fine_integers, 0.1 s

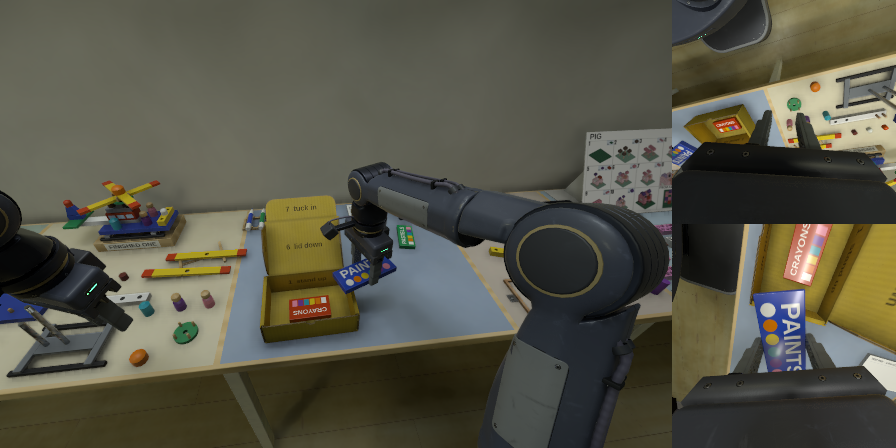R 487 -125 137, 0 -1 -100, 92 39 0, 59. L 335 299 245, 15 -6 -99, 33 94 -1, 34. Base. Camera 58 -9 613, 78 -9 -62, -11 -99 0
48743,-12466,13691,17373,26155,-103,5943,33468,29868,24531,4976,29372,-503,3394,0,0,0

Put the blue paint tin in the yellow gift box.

48713,-6778,13702,18975,25021,-136,5735,33470,29874,24521,4976,29373,-503,3394,4,-3,2
